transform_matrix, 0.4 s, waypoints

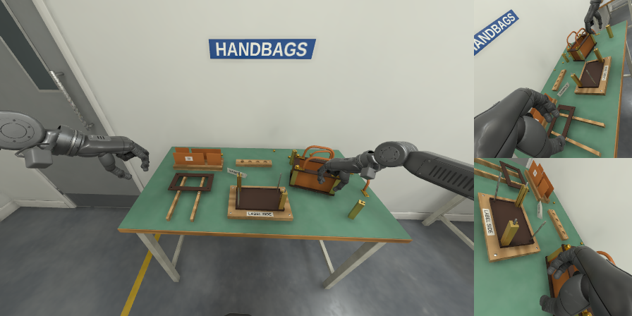R 524 -325 965, 0 -1 -100, 76 65 0, 36, tips 15 21 124, 23 73 125, 6 72 125, -10 41 66, -21 39 59. L 421 312 1102, 12 -13 -98, -70 69 -17, 30, tips 15 -24 124, 24 -70 125, 6 -69 125, -10 -40 66, -21 -39 59. Base. Camera 95 4 1410, 79 4 -61, 4 -100 0
right matrix: -0.654 0.757 0.004 0.524 0.757 0.654 -0.007 -0.325 -0.008 -0.002 -1.000 0.965; gripper: 0.036; thumb: 0.015 0.021 0.124; index: 0.023 0.073 0.125; middle: 0.006 0.072 0.125; ring: -0.010 0.041 0.066; little: -0.021 0.039 0.059
left matrix: -0.705 -0.699 0.120 0.421 -0.709 0.694 -0.126 0.312 0.004 -0.174 -0.985 1.102; gripper: 0.030; thumb: 0.015 -0.024 0.124; index: 0.024 -0.070 0.125; middle: 0.006 -0.069 0.125; ring: -0.010 -0.040 0.066; little: -0.021 -0.039 0.059
base: 0.000 0.000 0.000

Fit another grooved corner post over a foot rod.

right matrix: -0.828 0.561 -0.003 0.495 0.561 0.828 0.000 -0.458 0.002 -0.001 -1.000 0.940; ring: -0.010 0.041 0.065
left matrix: -0.705 -0.699 0.120 0.421 -0.709 0.694 -0.124 0.312 0.003 -0.173 -0.985 1.102
